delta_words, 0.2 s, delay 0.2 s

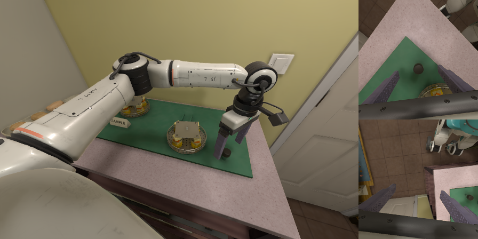R 427 169 39, 0 100 0, -85 0 52, 128. L 183 359 280, 0 100 0, -83 0 -56, 112. Base. Head 32 39. Camera 432, 0 63 78, 100 0 0

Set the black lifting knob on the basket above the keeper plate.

R right 0 L down 28 near 1 tipaway 0 B500500500
